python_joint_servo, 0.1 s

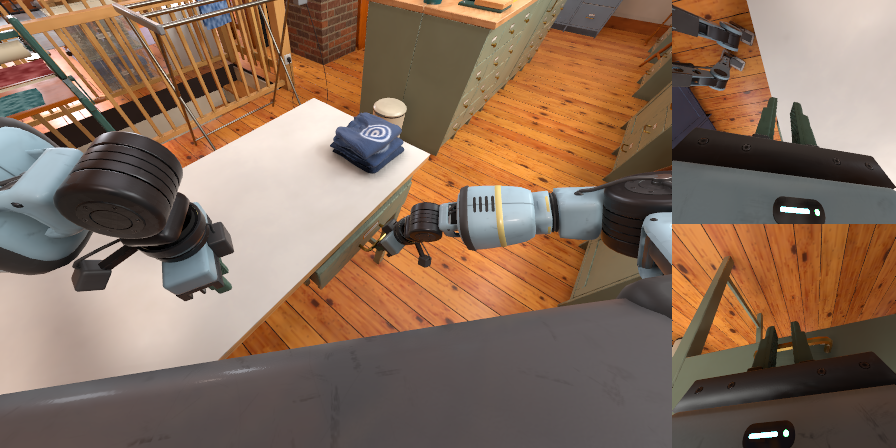R joints 99 43 -114 97 56 -36 33, 514 -198 692, 30 25 -92, -63 78 1, 20. L joints 116 43 -88 134 92 -92 17, 350 152 951, 0 1 -100, 96 28 0, 20. Torso joints 414. Base. Head -8 55. Camera 181 -11 1309, 57 -8 -82, -14 -99 0
right.servo_j([1.731, 0.754, -1.995, 1.690, 0.979, -0.633, 0.584])
right.gripper.move(0.020)
left.servo_j([2.026, 0.750, -1.527, 2.337, 1.604, -1.614, 0.304])
left.gripper.move(0.020)
torso.move(0.414)
base.move(0.000, 0.000, 0.000)
head.move(-0.141, 0.962)

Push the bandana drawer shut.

right.servo_j([1.733, 0.740, -1.988, 1.678, 0.986, -0.628, 0.582])
left.servo_j([2.025, 0.752, -1.528, 2.337, 1.603, -1.613, 0.302])
